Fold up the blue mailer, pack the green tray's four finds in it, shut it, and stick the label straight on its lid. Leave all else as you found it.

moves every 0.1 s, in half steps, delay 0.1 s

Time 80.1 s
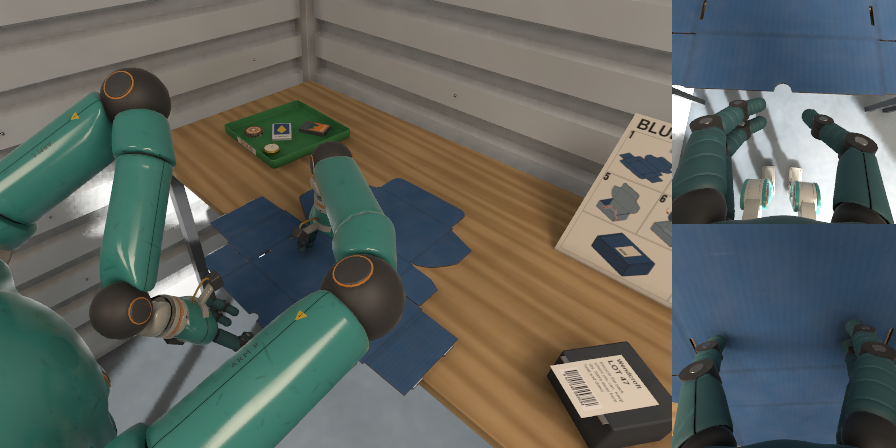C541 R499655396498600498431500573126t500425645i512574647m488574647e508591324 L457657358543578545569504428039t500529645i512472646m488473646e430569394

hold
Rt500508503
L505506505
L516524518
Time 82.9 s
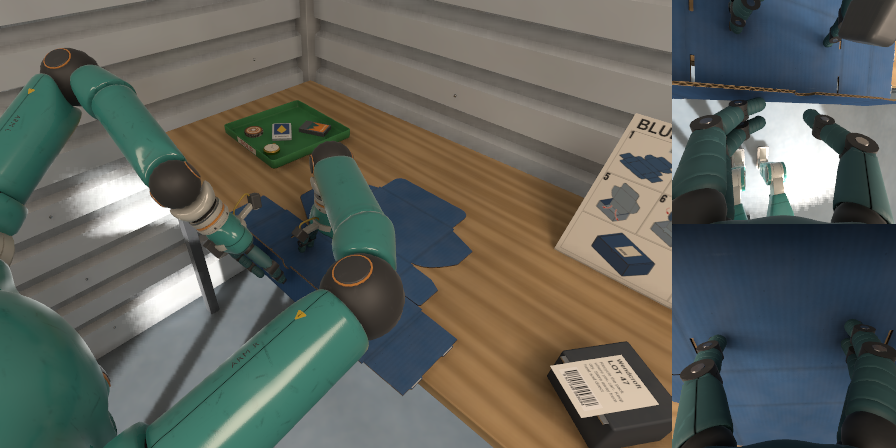C541 R499655397499600498431501573126t500425645i512574647m488574646e508591324 L468641379551586499561463430043t500530645i512470647m488471646e384572429

L442494523467510498500i500497500e384524523
L445496527469510498500i500501499
Ri500498501 L447496525469510496500i500502499
L447496527467510496500
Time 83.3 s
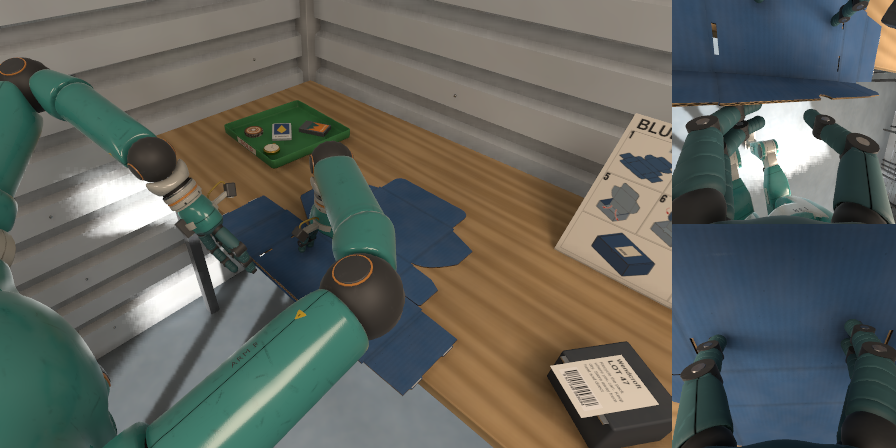C541 R499655397499600498431500573126t500425646i512574647m488574646e508591324 L456640384553581475555445437044t500531645i512469647m488471646e359579432

L447496527467510496500
L447496527469510496500i500501500
L455496524473510497500
L477496513484506498500
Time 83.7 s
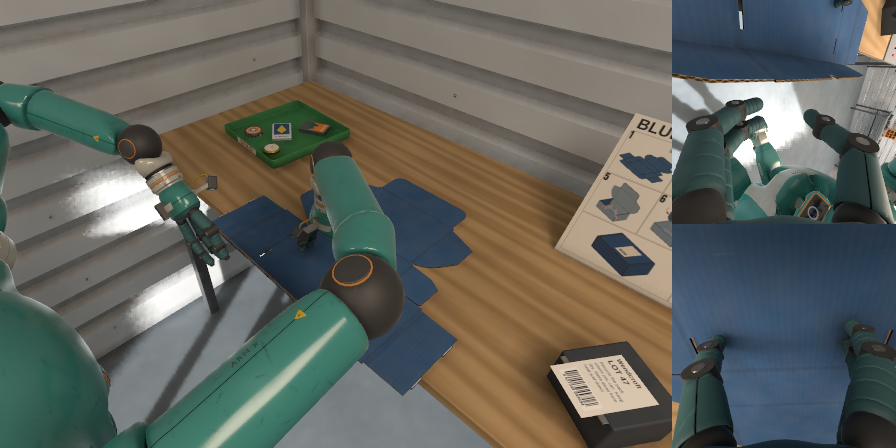C541 R499655397499600498431500573126t500425646i512574647m488574646e508591324 L445639390553572454549430448043t500531645i512470646m488471646e341585429

Ri500499501 L494500503
hold
hold
hold
L503504526
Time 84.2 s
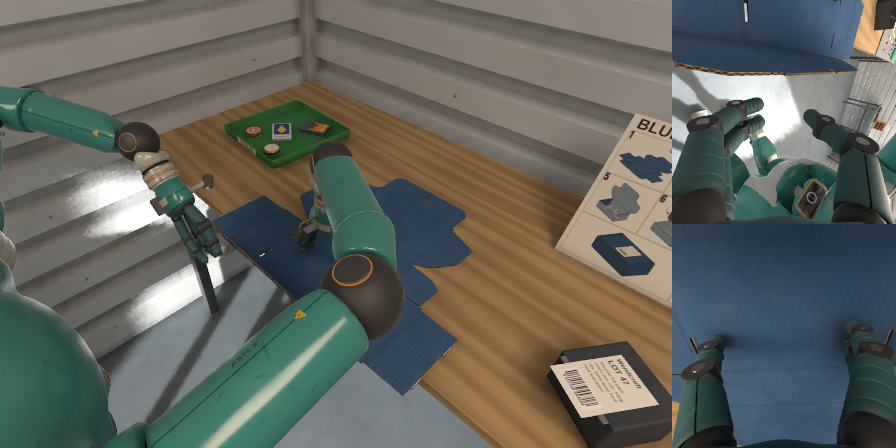C541 R499655396499600498431500573126t500425646i512574647m488574646e508591324 L444638390553570452548429449043t500531645i512470646m488471646e340585429

L507508552500502500500
Rt500506502 L510506561
L515502559
Ri500498500m500496502 L527500553
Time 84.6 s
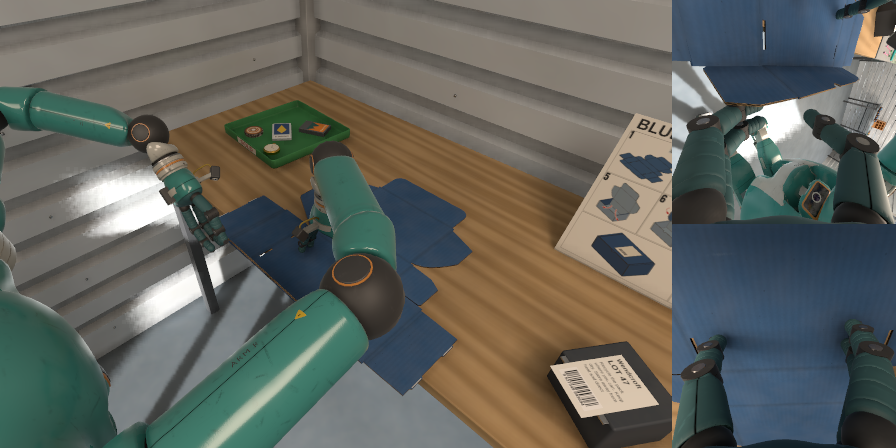C541 R499655396499600498431500573126t500425645i512574647m488574647e508591324 L446639401552570452548429449043t500531645i512470646m488471646e341586430

L538500548
L549502536
Rt500506503 L556502525e556494513
Ri500499500 L562500508e562496512
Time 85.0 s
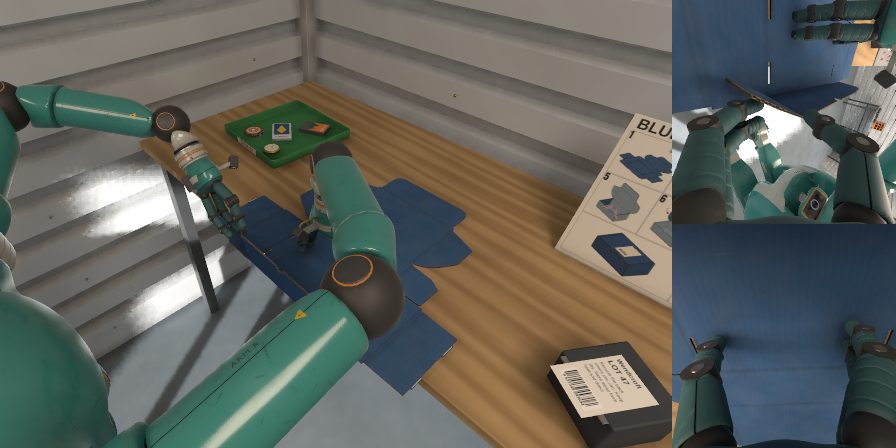C541 R499655396499600498431500573126t500425645i512574647m488574647e508591324 L456639409552570451548429449043t500531645i512470646m488471646e351586433

L562500494502500500500e560500511
L556502481e555498507
Rt500506502 L551500469
L543500458
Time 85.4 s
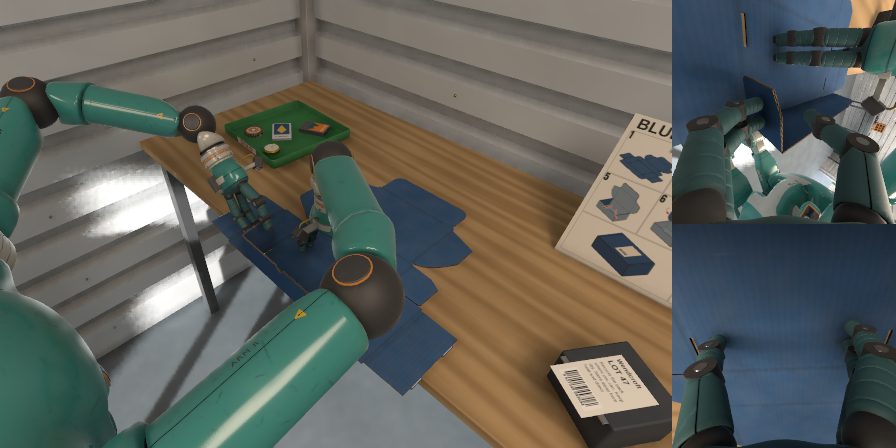C541 R499655397499600498431500573126t500425646i512574646m488574647e508591324 L468639405552571452548429448044t500531645i512470646m488470646e363586435

Ri500499501 L534502453
L518502469
L503500494
L485486526
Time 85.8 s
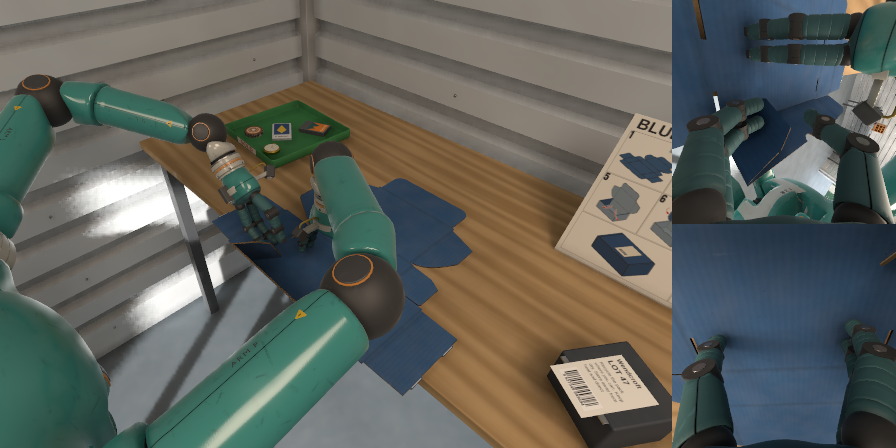C541 R499655396499600498431501573126t500425646i512574647m488574647e508591324 L472639399552571452548429448044t500531645i512470646m488470646e368585435

Rt500505502 L466476553
L446478565
L432486567
L424494570e432500488
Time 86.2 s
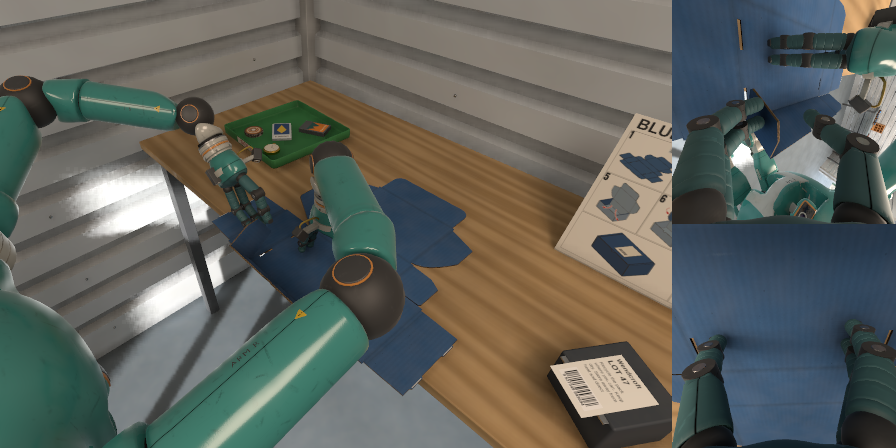C541 R499655396499600498431500573126t500425646i512574647m488574647e508591324 L461635412552571452548429448044t500531645i512470646m488470646e356586434

Rm500496501 L422498570e438498486
L420506567505500505500
L415518559511498509500
L414530551518498512500
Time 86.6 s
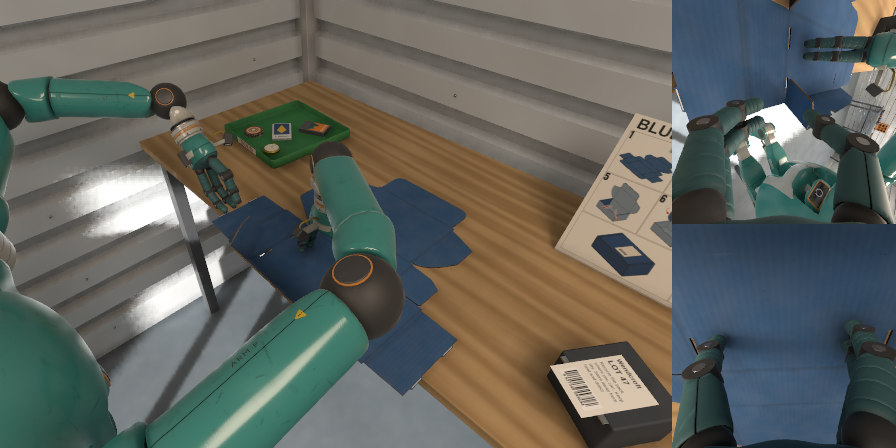C541 R499655397499600498431500573126t500425646i512574647m488574647e508591324 L443636427550574455550433446044t500531645i512470646m488470646e342586430

L420536540522498515500
Rt500505501 L451524524514498512500
hold
L500502502
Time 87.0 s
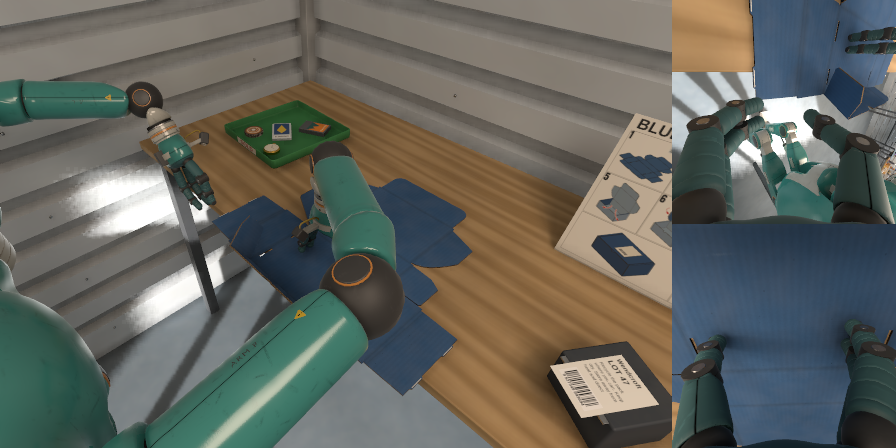C541 R499655396499600498431500573126t500425645i512574647m488574646e508591324 L431641432545581464556442440044t500531645i512470646m488470646e334586427

Rt500505502i500499500
L502506500
L504532499
Rm500497502 L506560497
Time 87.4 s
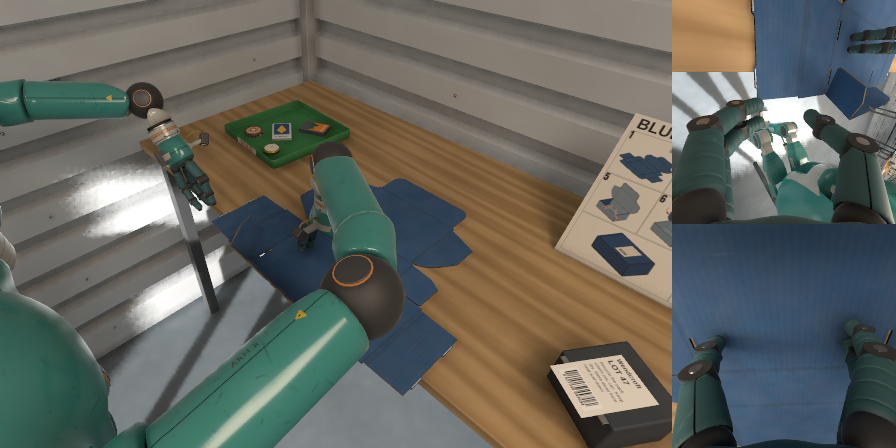C541 R499655397498600498431500573126t500425645i512574646m488574646e508591324 L432644432545582464556442440044t500531645i512470646m488470646e335587428

Rt500505503 L507568493
L513560488
L520540481
Rt500505502m500497501 L525514477502500500500
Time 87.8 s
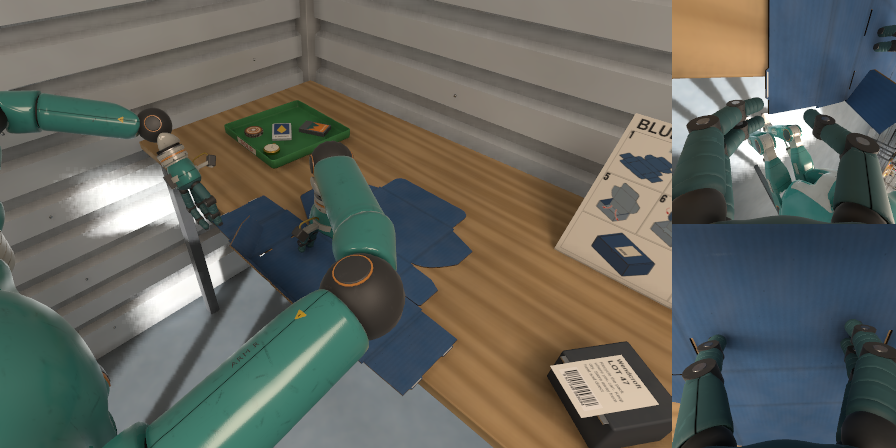C541 R499655397499600498431500573126t500425646i512574646m488574647e508591324 L434656429545581463556442440044t500531645i512470646m488470646e338589430

L522472479504500501500
L518434484507500505500
L525418487507500507500e518474500
Rm500497501 L535418488507500507500
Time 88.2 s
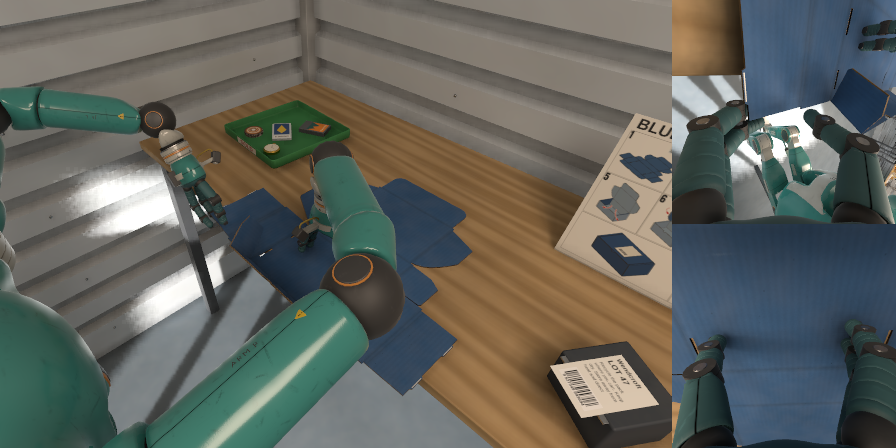C541 R499655397499600498431500573126t500425646i512574646m488574647e508591324 L439645425543584467557447438044t500531645i512469646m488470646e341586430

Ri500500501 L542422485509500509500
L548430482509500509500i500502500
L557436475509500507500
Rm500497501 L563442470507500507500i500502500
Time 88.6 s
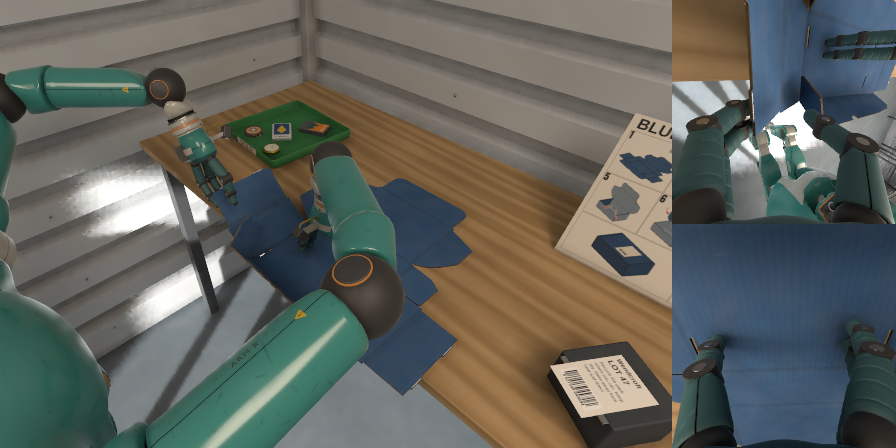C541 R499655396499600498431500573126t500425646i512574647m488574647e508591324 L449629421537589473560455434044t500531645i512469647m488470646e352581432

Rt500504501i500499500 L564452464505500505500i500502500
L565460459i500502500e568472497
L564470450e565468492
L561480442e563478492
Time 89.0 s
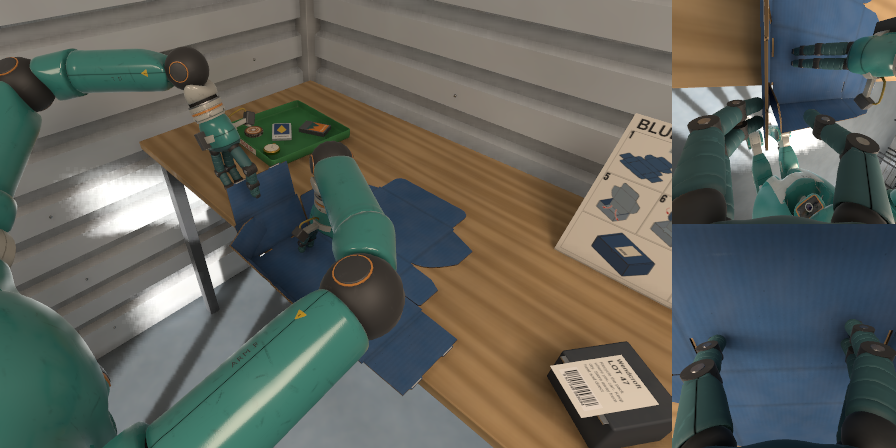C541 R499655397498600498431500573126t500425645i512574647m488574647e508591324 L461620413535590475561458433044t500531645i512470647m488470646e364576432

L561494438e563486492
L554504447e557488491
L513502488
L470498534m500502500
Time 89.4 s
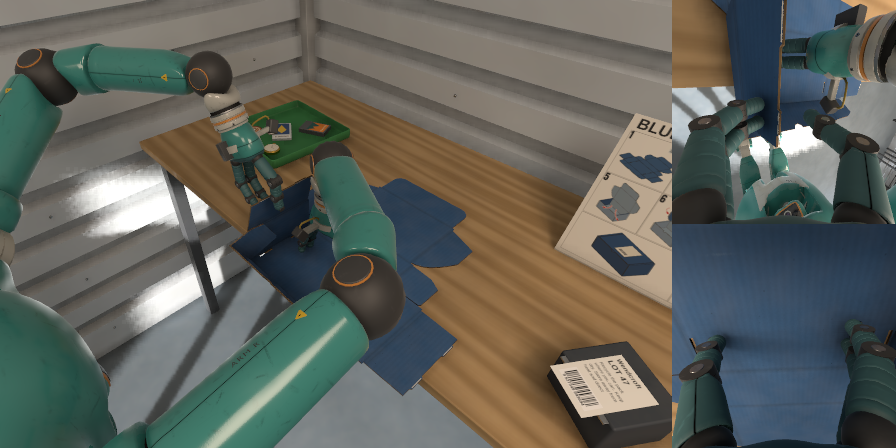C541 R499655396498600498431500573126t500425645i512574647m488574647e508591324 L472619402535590475561458433043t500531645i512471647m488470646e377572430

L447504559
Rt500505502m500497501 L445512559500500500500i500499500
Rt500505503 L446522553
Rt500506503 L445530545
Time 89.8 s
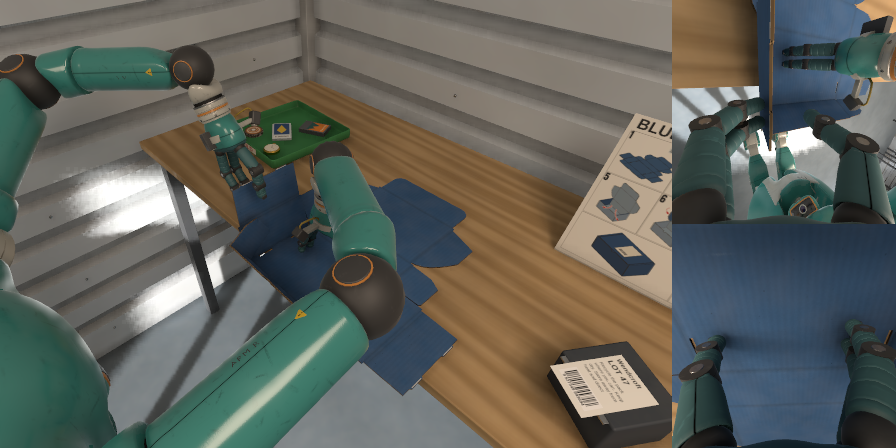C541 R499655396498600498431500573126t500425645i512574647m488574647e508591324 L460621414535590475561457434043t500531645i512471647m488471646e364576432

Ri500499500 L443538540498500498500
R502510498t500507501i500495500m500494500 L441540530496500497500t500504500i500496500m500495500
R507480495501500504500t500513500i500488500m500487500 L430522503496500497500t500513500i500488500m500487500
R519448490507500507500t500512500i500487500 L426498471500500500500t500504500i500496500m500495500
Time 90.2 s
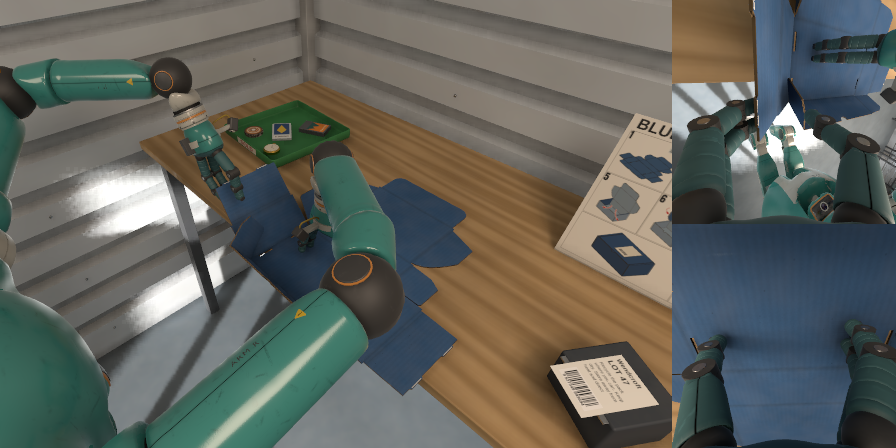C541 R500653396498600497431500573121t500430646i512569647m488568647e508590323 L446628419537589473560454435051t500535645i512467647m488467647e349581431

R544444480516500514500t500509499i500489500m500488500 L457486449513500506500t500509500i500491500m500491500
R567466471523500519500t500506499i500489500m500489500 L500486439524498513500t500513500i500486500m500486500e526472499
R579486468525502523500t500505500i500488500m500488500 L533490439530498514500t500522500i500478500m500478500
R579490468525502523500t500506500i500489500m500488500e545516422 L547494442532498516500t500526500i500478500m500475500
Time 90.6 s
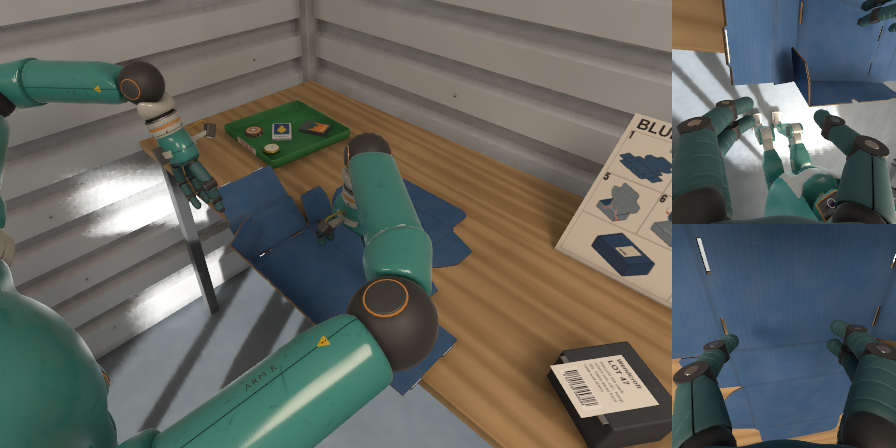C541 R510645392487599510432484572098t500440646i512556647m488555647e515589314 L442625409533593484563466430073t500546646i512455647m488455647e346579430

R577490470525500521500t500507500i500489500m500488500e536518431 L561498442530496514500t500525500i500479500m500479500
R577490470525500521500t500508500i500490500m500495500e528524438 L573502440526496513500t500515500m500487500
R579492468525502521500t500508500i500495500m500495500e523526443 L584508445521498509500i500489499m500490499
R579492468525502521500t500509500i500496500m500497500 L586514451515500506500t500504499i500494499
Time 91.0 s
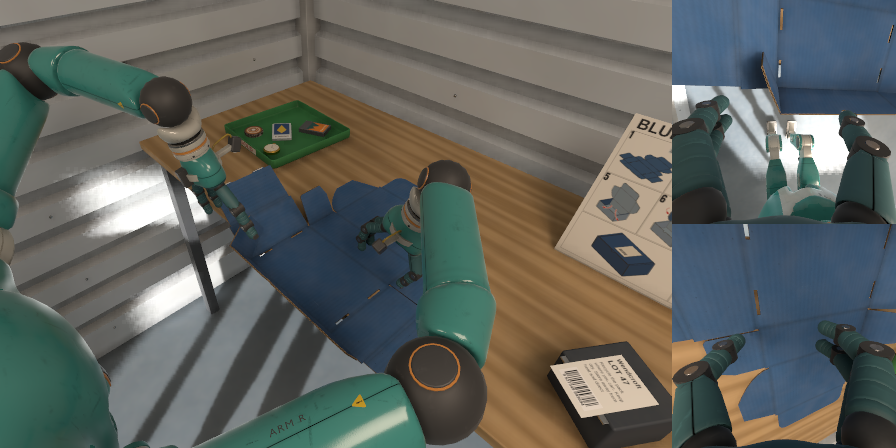C541 R528643385470590530439457566077t500449646i512543647m488544647e525595296 L458626395522597507567490427126t500573646i512430647m488430647e379567427

R577490470527502521500t500505500i500499500m500499500 L587520455513500504500
R577494470525500521500t500505500i500492500m500493500 L584528459511498505500t500502500i500498500
R577492470525500521500t500500499i500499500m500499500 L569540471508500503500e584506463
R569494473523502521500t500503500 L549556486506500501500
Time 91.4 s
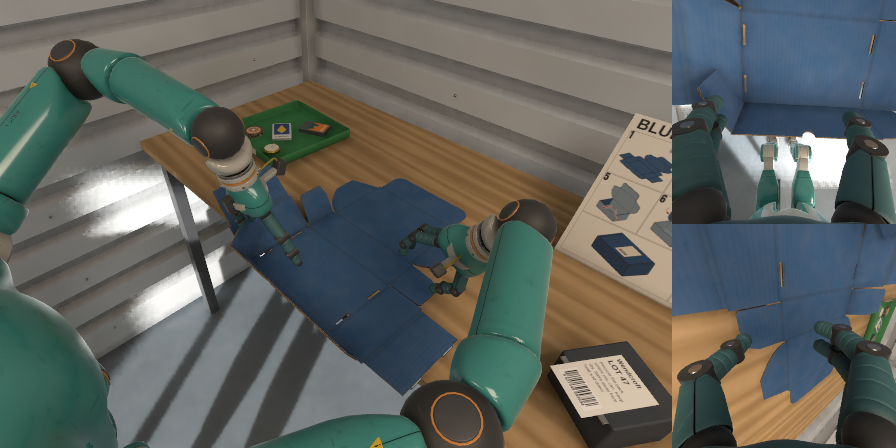C541 R545640378456576547448436556066t500455646i512539647m488539647e526602291 L475632387518597515568499426126t500576645i512426646m488427646e402566419

R540496485514500512500 L528566498t500499500
R514496496 L515566506
R500500500500500500500 L505542507
L500514502
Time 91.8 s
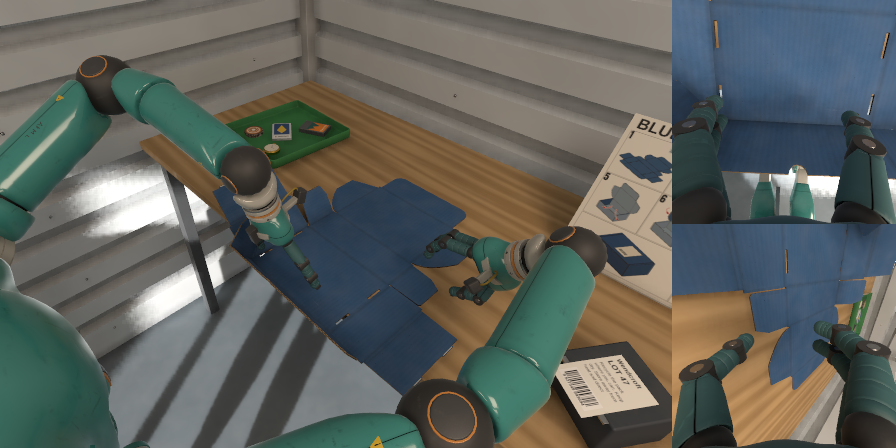C541 R551640376452571552452429552066t500457646i512541647m488541647e526604294 L480644387518597517568500427126t500575646i512426647m488426646e408571419

R500500500
hold
hold
R498510500t500504500i500497500m500497500 L498522500
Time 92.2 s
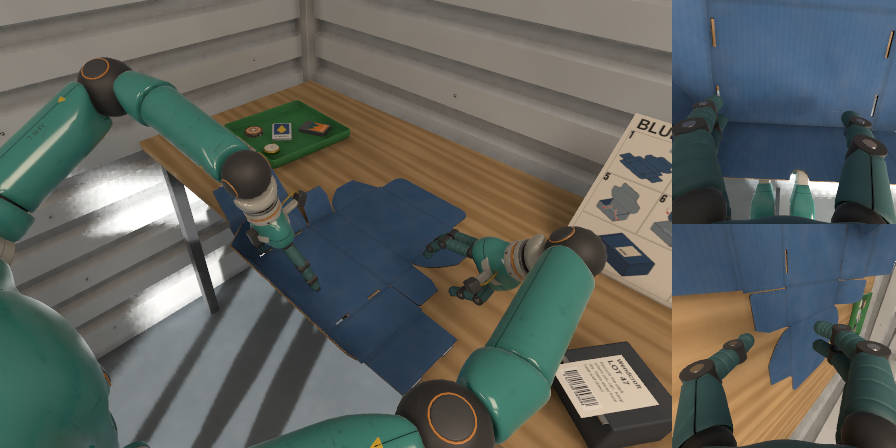C541 R550640376452571552452429552066t500458646i512541647m488541647e526604293 L480645387518597517568500427126t500575645i512426647m488426646e408572419

R496520501t500505500i500496500m500496500 L498542500
R498526500t500503500i500497500m500497500 L498542500
R498526500t500506499i500495499m500495499 L500532500
R496524501t500500499i500500499m500499500e503506492 L500528500e508506499
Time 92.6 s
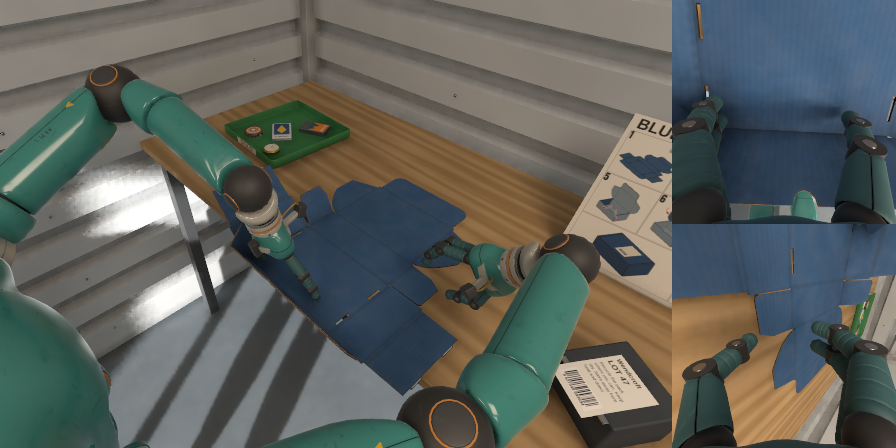C541 R550644376452571552452429552059t500461646i512538647m488538647e526606293 L479652387518597516568500427126t500575645i512426647m488426646e409575420

R494522503t500503500i500497500m500497500 L500522500
R486514516500502500500t500503500i500497500m500497500 L498514500
R474508532t500501500i500498500m500498500 Lm500500501
R466506537t500504500i500497500m500496500
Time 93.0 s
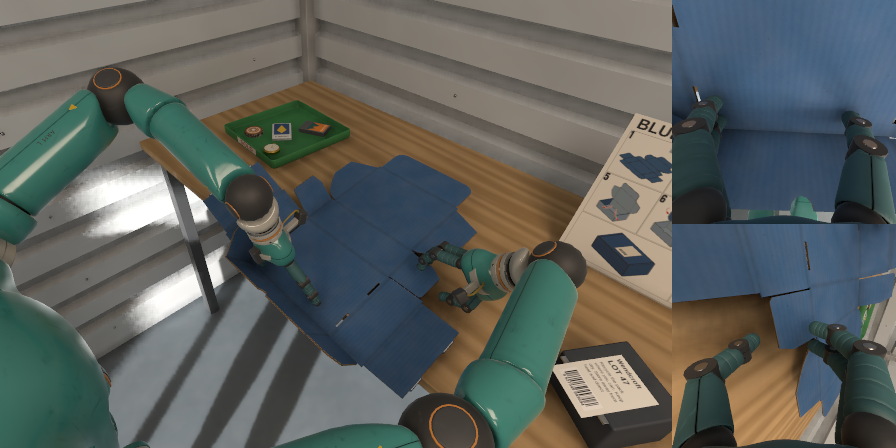C541 R546648380452571552452429552052t500465645i512534646m488534646e526608292 L479655387518597517568500427126t500575645i512426647m488426646e410576420

R468504534t500499500i500500501m500500501 L500502502
R480502521m500501500 L502484504
Ri500501500 L507464507
L526460517500502500500
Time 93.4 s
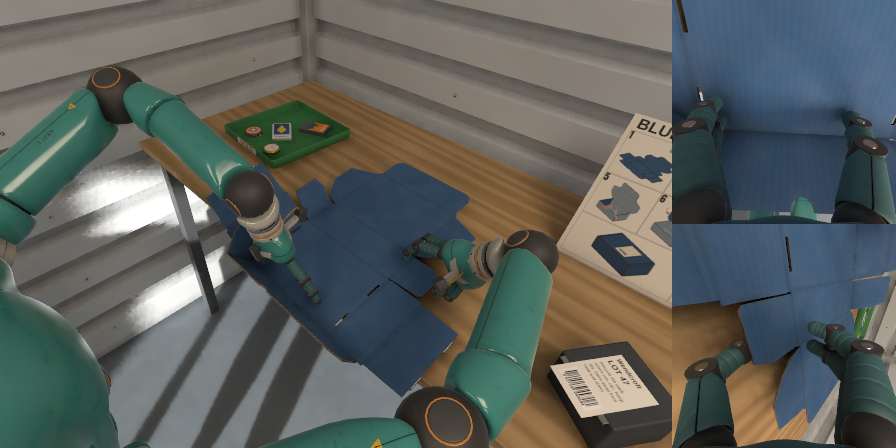C541 R542648385452571552452429552052t500465645i512534647m488534647e526609294 L480653388518597517568500427126t500575645i512426647m488426647e410576420

L546470528
L561490537
L568506540
L552522532
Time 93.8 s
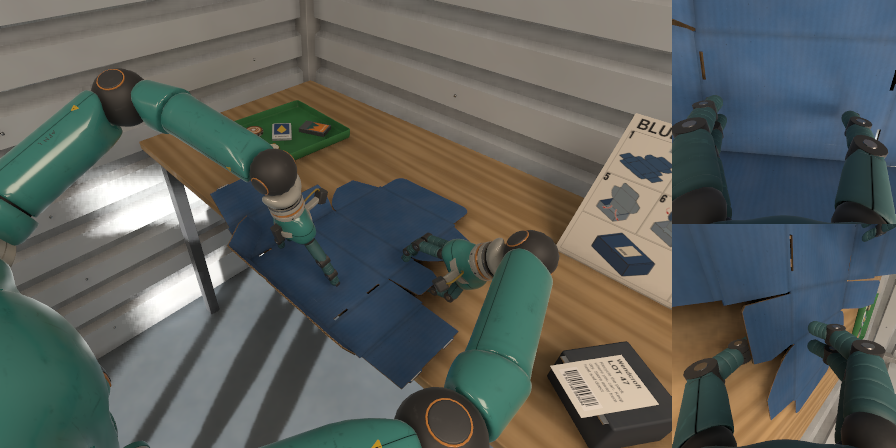C541 R542648384452571552452429552053t500464645i512534646m488535646e526609294 L492649395518597516567500426126t500575645i512426647m488426647e415578417

L529532519
L511536509
L502534502
Rt500501500 L500526500m500502500e504506499
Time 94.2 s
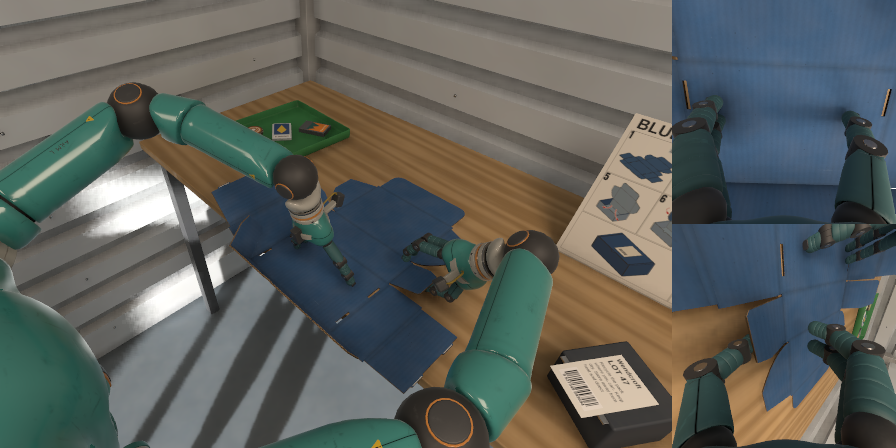C541 R542648384452571552452429552054t500464645i512534646m488535646e526608294 L497654397518597517567500426126t500575645i512426647m488422646e418582416

L496524502m500504501
Lm500505502
Lm500506502
Rt500502500 Lm500507503
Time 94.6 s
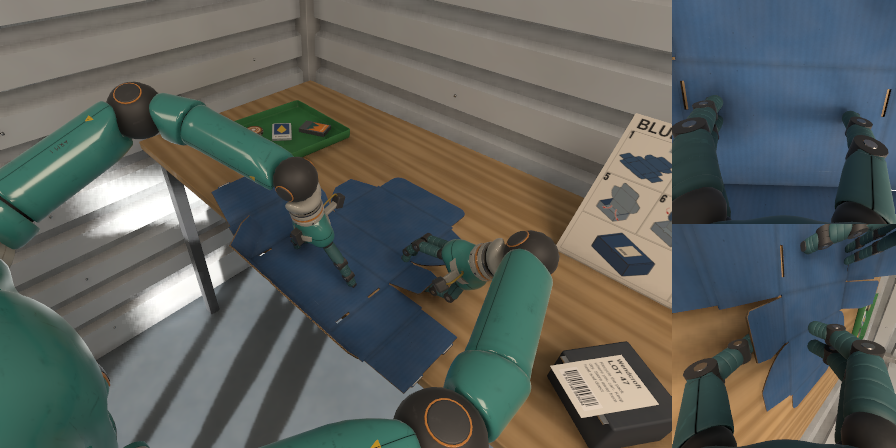C541 R542648384452571552452429552054t500464645i512534646m488535646e526608294 L497654397518597517567500426126t500576645i512426647m488422645e418581416

hold
R502500504 Lt500499501m500508503
Lm500509504
R502502504
Rt500502501 Lt500498501m500510504
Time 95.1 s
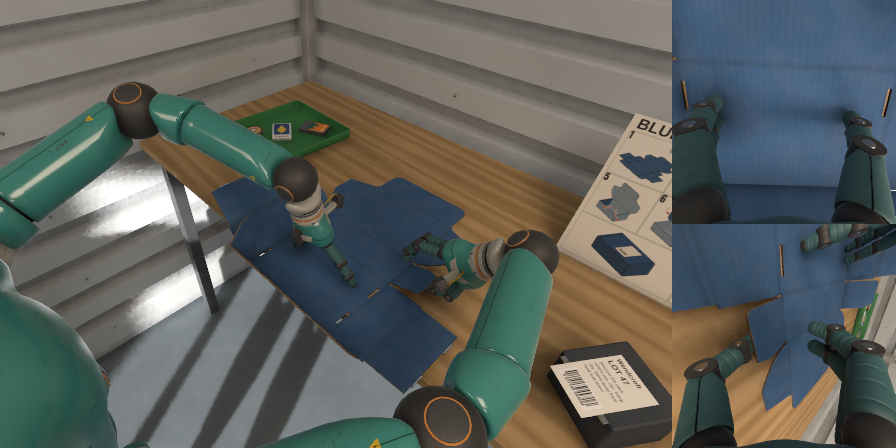C541 R542648384452571552452429552053t500464645i512534646m488535646e526608294 L496654397518597517567500426126t500576645i512426647m488423645e418581416

Lm500510504
Lm500511504
R497494508495498495500t500503499i500499500m500499500
R492484519484498486500t500506498i500496499m500496499 Lm500512505
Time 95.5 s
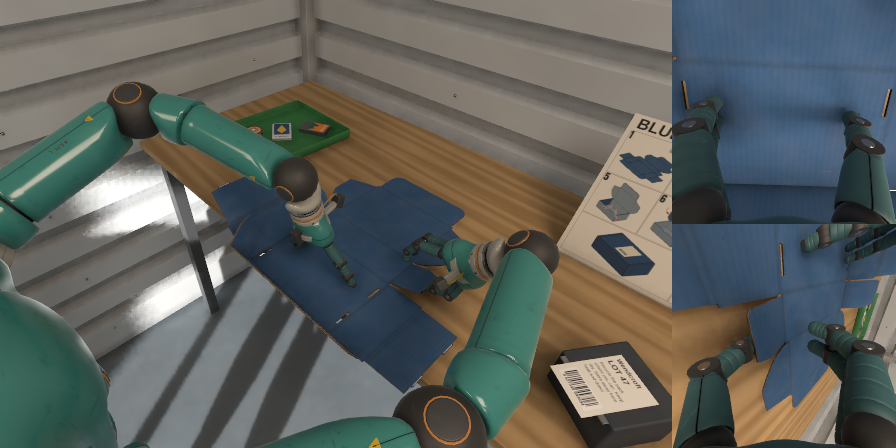C541 R542648385453572551451431553052t500465646i512534646m488535646e526608295 L496654397518597517567501426126t500576645i512426647m488423645e418581416

R485478528477498479500t500510497i500492499m500492499 Lm500513505
R481476527475498477500t500515496i500489498m500489498 Lt500497501
R479480525473500477500 Lm500514505
R479484527473500475500t500496502i500502501m500501501
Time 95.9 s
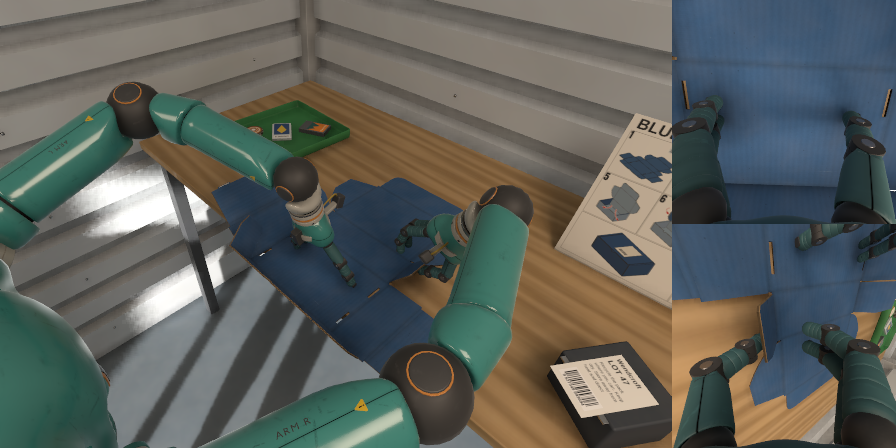C541 R538643390466587536441450563030t500477643i512525645m488525645e522599304 L496654397518597517567501426126t500576645i512426647m488423646e418581416

R475488529475500475500t500494503i500503502m500502502e467458555 Lm500515505e499510504
R474494530475500477500t500492503 Lt500496501
R472502534475500477500t500501500i500500501 Lm500516505
R467508539475500477500t500510498i500494499m500494499 Lm500516506
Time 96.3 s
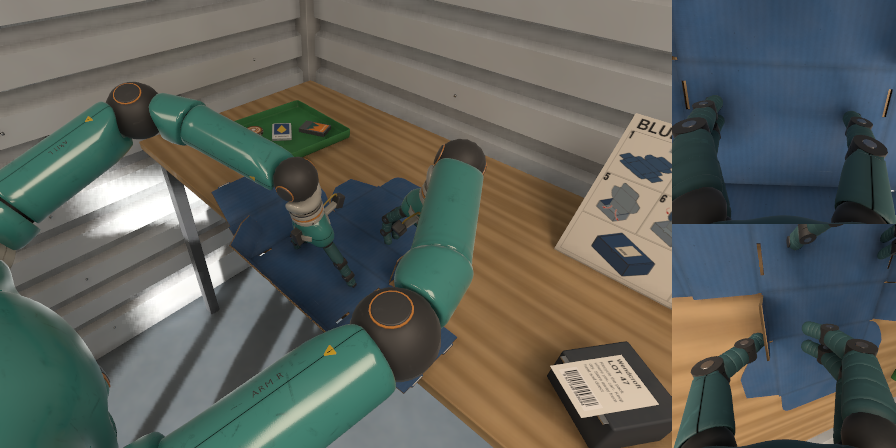C541 R533641396483597518434475570040t500470646i512528647m488527647e513592317 L496654397518597518567501426126t500577645i512426647m488423646e418581416

R465518541475500477500t500516495i500489497m500490497 Lt500495502m500517506
R467530539475500477500t500521492i500485495m500485495
R472536534482500482500t500514495i500490497m500490497 Lm500518506
R475542527491500491500t500507498i500494499m500494499 Lt500494503
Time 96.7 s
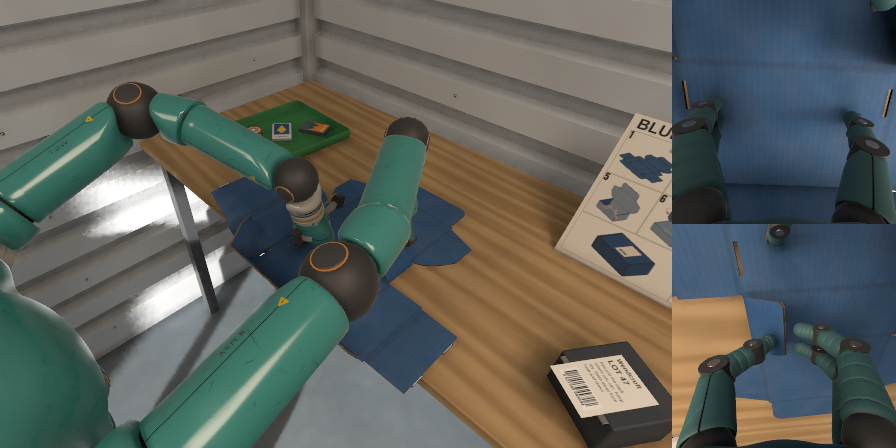C541 R527646402497600502431496573012t500487641i512516643m488516643e502592330 L496654397518597518567501426126t500577645i512426647m488424646e418581416

R484536518t500488506i500507504m500507504 Lm500519506
R495520511t500484507
R501506504500500500500t500483507 Lm500520506
Rt500488504 Lt500493503
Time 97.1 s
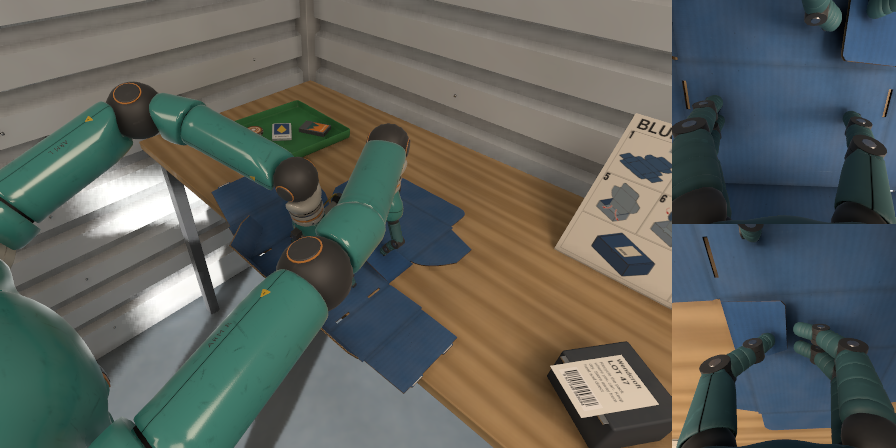C541 R524651405500600500431500573024t500479645i512520646m488520646e495596337 L496654397518597518567501426126t500576645i512426647m488424646e418581416

Rt500493502
Rt500497500 Lm500521506
Rt500500499
Rt500502499 Lt500492503m500522506
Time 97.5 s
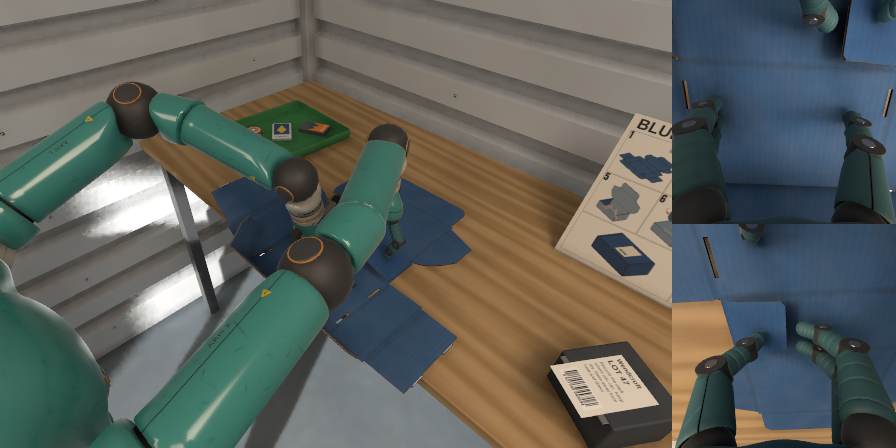C541 R524651405500600500431500573034t500471647i512521647m488521647e495596337 L496654397518597518567501426126t500576645i512426647m488424646e418581416

Rt500504499
Rt500505499
Rt500505499 Lt500491503m500523506
Rt500505499
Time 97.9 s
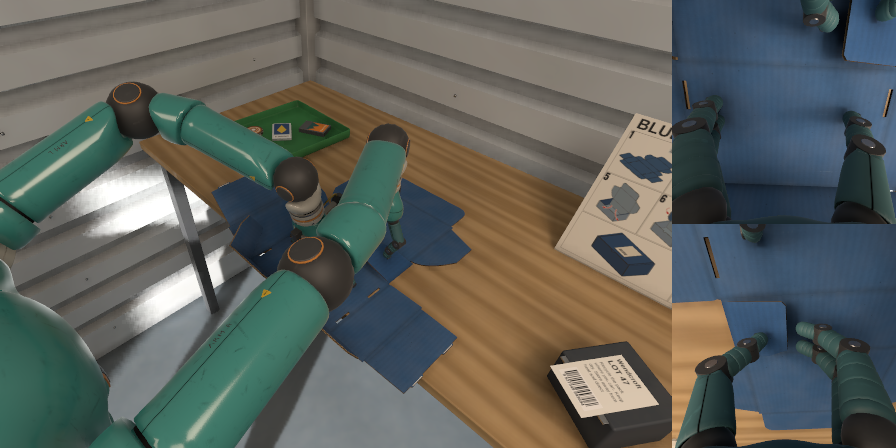C541 R524651405500600500431500573030t500474646i512521647m488521647e495596337 L496654397518597518567501426126t500576645i512426647m488424646e418581416

R506496499t500504499 Lm500524506
R511482493t500504499
R516474486t500503499i500498500m500498500 Lt500490503m500525507
R520476481t500509497i500493498m500493498 Lm500525507
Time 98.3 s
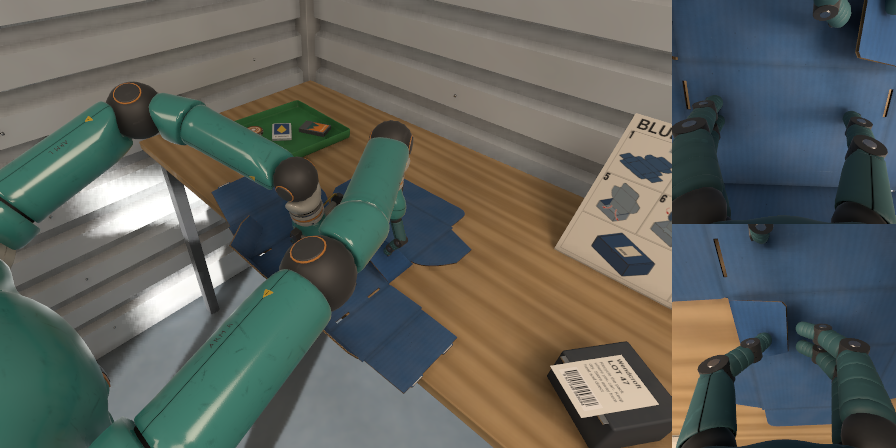C541 R526647403500600500431500573026t500478645i512521647m488521647e497594335 L496654398518597518567501426126t500576645i512426647m488424645e418581416

R524482479 Lm500526507
R525486477t500505499i500496499m500496499
R527490474t500503500i500497500m500497500
R529492474t500503500i500497500m500497500e525484473 Lt500489504m500527508e497510506
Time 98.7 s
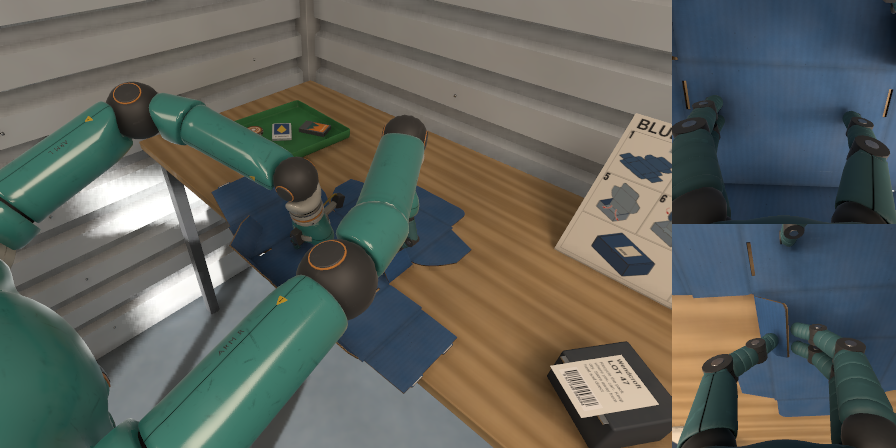C541 R531643398500600500431500573013t500485644i512515645m488515645e503591329 L496654397518597518567501426126t500576645i512426647m488424645e418581416

R529498474t500504499i500496499m500496499
R527500474t500505499i500495499m500495499 Lm500528508
R522504479t500500502i500498501m500498501
Rt500499503i500499502m500499502 Lt500489504m500529507
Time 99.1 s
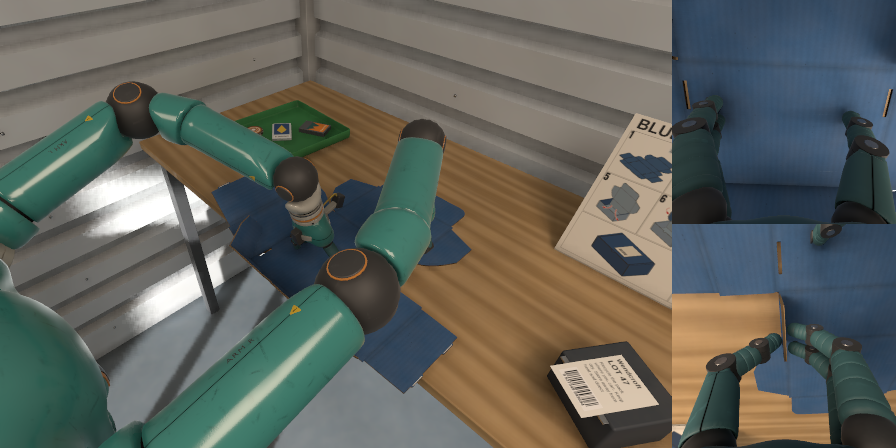C541 R536643392500600500431500573004t500490643i512511645m488511645e508590324 L496654397518597518567501426126t500576645i512426647m488424646e418581416

R504504499t500500503i500499502m500499502
Rt500503501i500497501m500497501
Rt500505500i500495500m500495500 Lt500489504m500529507
Rt500506500i500494500m500495500 Lm500529507
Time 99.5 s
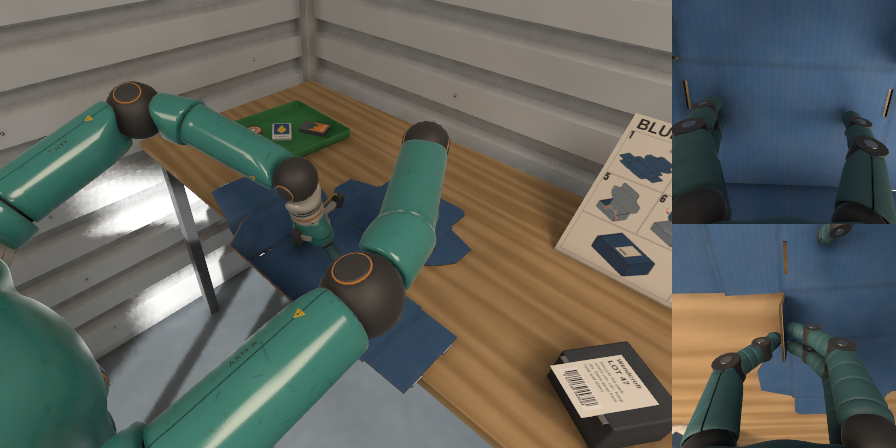C541 R536643392500600500431500573002t500490646i512509647m488509647e508590323 L496654398518597518567501426126t500575645i512426647m488425646e418581416

Rt500505498i500497499m500497499 Lm500530507
Rt500512494i500491496m500491496
R502504502t500519488i500486492m500486492 Lt500489504
Rt500520488i500484491m500484491
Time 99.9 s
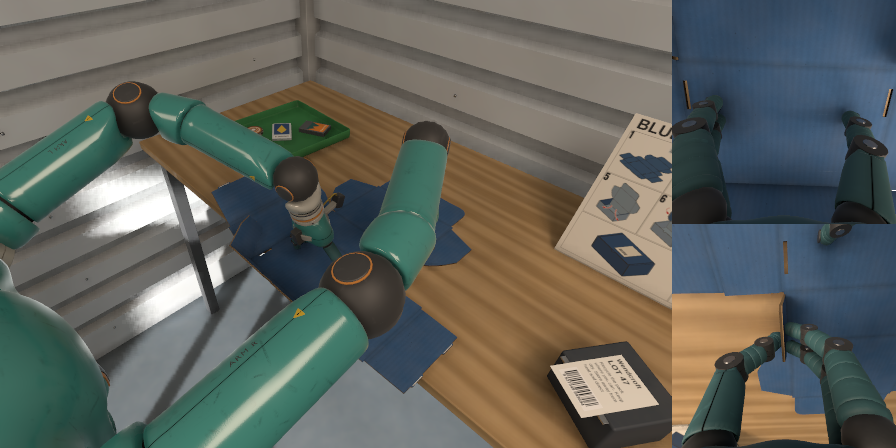C541 R536643392500600500431500573000t500492646i512508647m488508647e508590323 L496654398518597518567501426126t500575645i512426647m488425646e418581416

Rt500521489i500483492m500483492 Lm500531507
Rt500520489
Rt500518490i500485493m500485493
Rt500516492i500487494m500487494 L500526500498498502500
Rt500514493i500488495m500489495 L500528500500498502500
Rt500513494i500489496 L500530500502498502500m500530506
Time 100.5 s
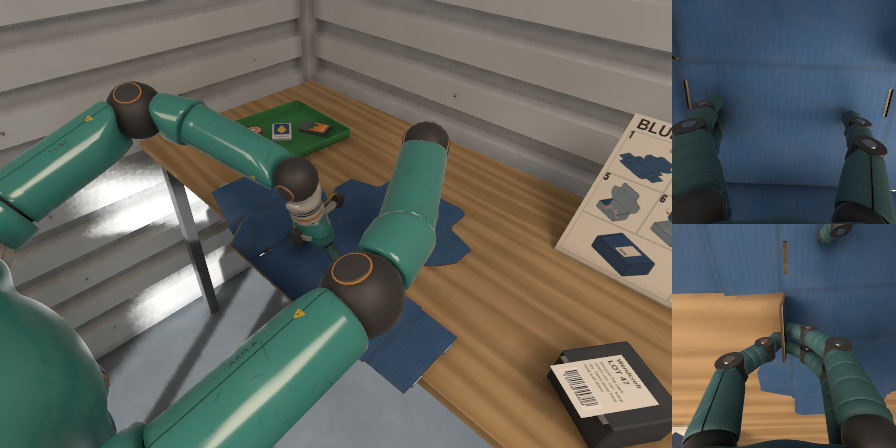C541 R536643392500600500431500573000t500493645i512507646m488507646e508590323 L496654398517597518568502426126t500575645i512426647m488427647e418581415

Rt500512494i500490496m500490496 L500532500502498504500
Rt500511495m500491496 L500534500503498506500m500527505
Ri500491496 L500536500505498507500t500488504
Lm500524505
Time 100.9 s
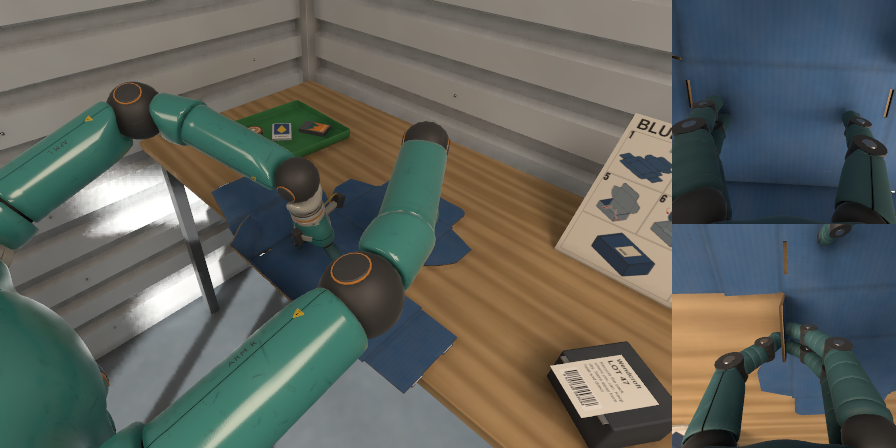C541 R536643392500600500431500573000t500492645i512508647m488508647e508590323 L496654397517597519568503426126t500576645i512426647m488431648e419581415

R504504501t500510495m500492497 Lm500520504
Lm500518504
R502502502 Lt500489504m500517504
R495496495498500500500 Lm500516504
